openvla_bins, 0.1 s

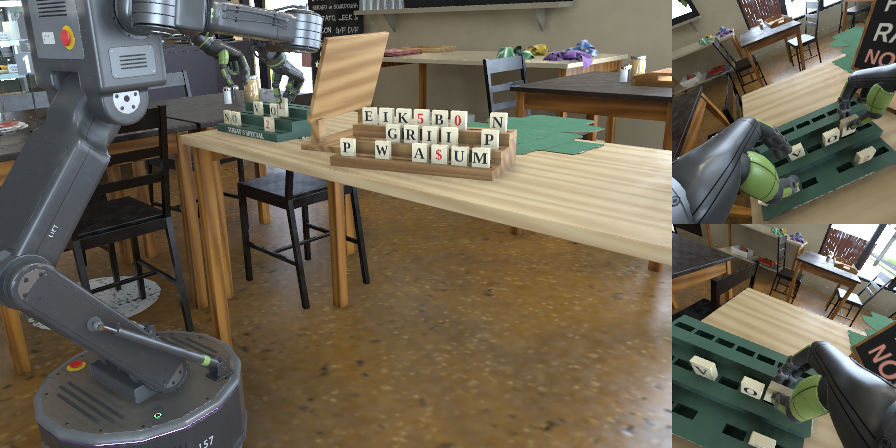R -155 -368 1874, -18 81 56, 77 -24 60, 7, tips 15 34 124, 24 55 125, 6 56 125, -10 44 56, -22 42 51. L -298 -432 1934, 26 96 5, -75 23 -62, 30, tips 15 -24 124, 24 -69 126, 6 -69 126, -10 -40 66, -21 -39 60. Base. Camera 1127, -4 -95 -32

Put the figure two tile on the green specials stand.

128 129 128 127 128 127 0 128 128 128 128 128 128 128 128 128 128 128 128 128 128 128 128 128 128 128 128 128 81 128 128 128 128 128 128 128 128 128 128 128 128 128 128 128 128 128 128
